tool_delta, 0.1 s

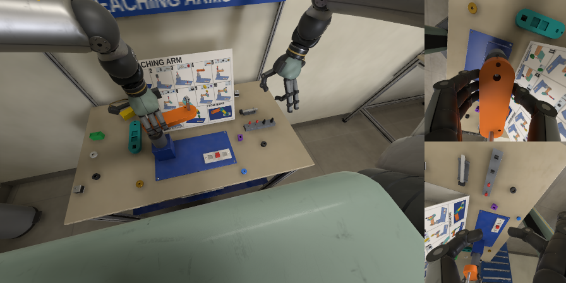R 229 415 454, -22 96 -16, 60 0 -80, 40, tips 0 -30 129, 23 103 129, 0 28 131, -23 102 129. L -201 431 332, 4 100 1, -43 1 90, 50, tips 0 35 144, 23 -33 146, 0 -33 146, -23 -33 147. Base. Camera 1486, 0 86 50, 100 0 0

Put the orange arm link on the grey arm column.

R500500500500500500501t500500500i500501499m500500500r500500500 L500500504500500500486t500472492i500515497m500516497r500515497 B500500500
